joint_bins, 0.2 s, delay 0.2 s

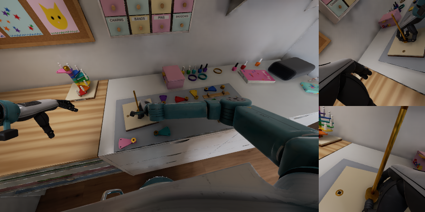R joints 61 21 -87 99 13 -64 108, 502 25 21, 11 44 -89, 99 -16 4, 11, tips 17 29 106, 17 65 108, 6 45 63. L joints 66 84 -64 130 71 -55 25, 415 303 171, 0 0 -100, -91 42 0, 96, tips 15 12 123, 21 -106 124, 4 -106 125. Torso joints 338. Base. Head -12 52. Camera 131 -16 537, 60 -13 -79, -21 -98 0

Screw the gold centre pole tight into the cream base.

123 90 137 88 120 75 172 0 128 128 128 128 128 128 128 128 128 128 128 128 128 128 128 128 255 128 128 128 128 128 128 128 128 128 128 128 128 128 128 128
